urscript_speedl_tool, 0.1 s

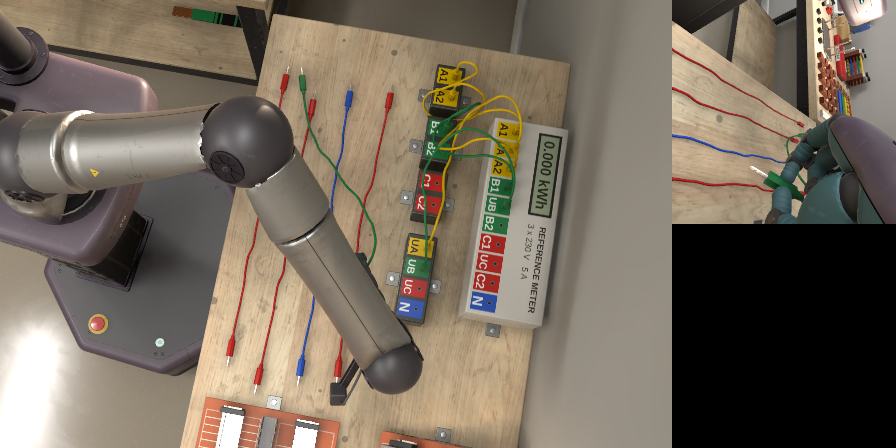R 11 1268 171, 26 90 35, -77 -3 63, 0, tips 19 37 106, 19 57 108, 6 45 62, -10 43 56, -22 42 51. Base. Camera 1435, -1 98 20, 100 2 0

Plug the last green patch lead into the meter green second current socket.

speedl(in_tool([-0.229, -0.107, 0.109, 0.30, -0.92, 0.20]), a=5)
rq_move(254)
set_thumb([0.000, 0.000, 0.000])
set_index([0.000, 0.000, 0.000])
set_middle([0.000, 0.000, 0.000])
set_ring([0.000, 0.000, 0.000])
set_little([0.000, 0.000, 0.000])
set_base([0.000, 0.000, 0.00])
